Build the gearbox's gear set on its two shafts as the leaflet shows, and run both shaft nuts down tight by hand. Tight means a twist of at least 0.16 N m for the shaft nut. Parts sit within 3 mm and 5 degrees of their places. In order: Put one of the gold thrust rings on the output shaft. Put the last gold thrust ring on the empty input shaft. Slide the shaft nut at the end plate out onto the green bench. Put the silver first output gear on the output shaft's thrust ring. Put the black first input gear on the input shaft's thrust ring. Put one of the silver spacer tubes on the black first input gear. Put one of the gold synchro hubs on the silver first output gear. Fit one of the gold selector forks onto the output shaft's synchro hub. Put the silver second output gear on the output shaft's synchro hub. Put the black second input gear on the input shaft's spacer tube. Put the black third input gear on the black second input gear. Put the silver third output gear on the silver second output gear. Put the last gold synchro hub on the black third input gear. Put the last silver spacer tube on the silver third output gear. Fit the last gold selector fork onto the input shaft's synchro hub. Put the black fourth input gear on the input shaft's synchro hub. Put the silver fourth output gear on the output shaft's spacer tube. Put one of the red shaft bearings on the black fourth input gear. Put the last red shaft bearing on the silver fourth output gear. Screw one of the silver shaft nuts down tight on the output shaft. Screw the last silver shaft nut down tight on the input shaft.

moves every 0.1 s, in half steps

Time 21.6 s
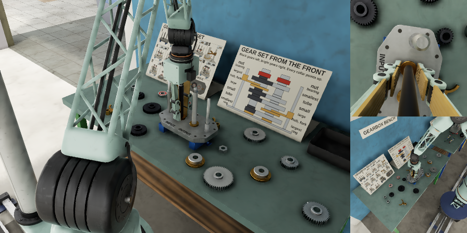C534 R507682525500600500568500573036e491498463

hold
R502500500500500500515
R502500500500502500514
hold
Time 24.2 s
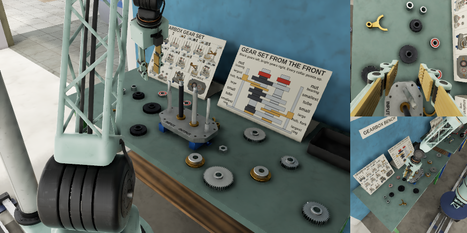C534 R473645548496594534577481561050e471477441

R417516550538520503500
R440508534532518502500
R467502516522514499500
R483494509516512497500
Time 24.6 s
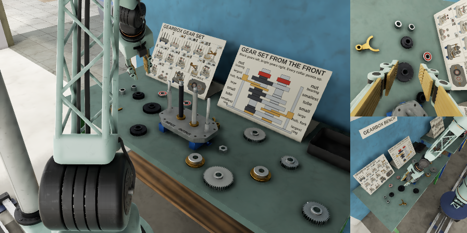C534 R464648553502586552584471546050e463478443

R479492511514510495500
R483500509512510495500
R488500505516514495500
R490494495523522490500
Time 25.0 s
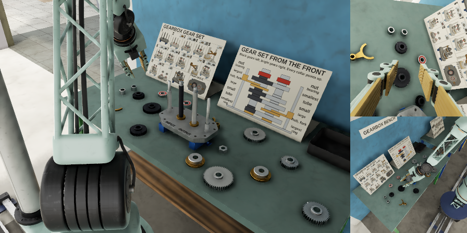C534 R460647555510580560586463535050e457479443

R499492478529528482500
R515498459528532474500
R528516444520530471500
R530550436508524471500
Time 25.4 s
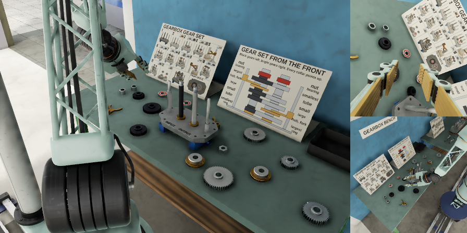C534 R463648546533566568584446511050e445481445

R532578436500520474500
R532586434496516474500
R531580430494514472500
R535574423492514470500
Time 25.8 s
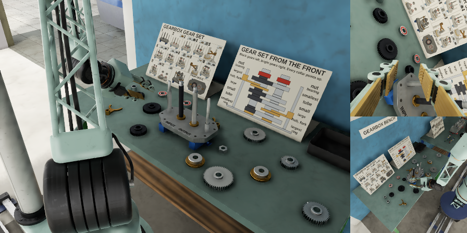C534 R470664532550560562574433505050e434495459

R537568419492514466500
R540556413492512464500
R540546407493510460500
R542532405493508456500
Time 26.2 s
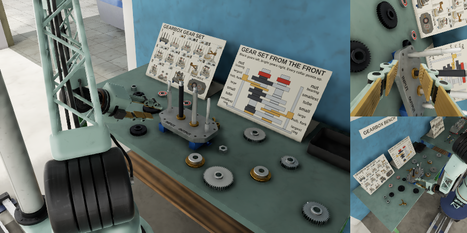C534 R478675513567549556556417505050e420513473

R540522405493508452500
R536508411493506452500
R531508428495504452500
R525522458499506458500
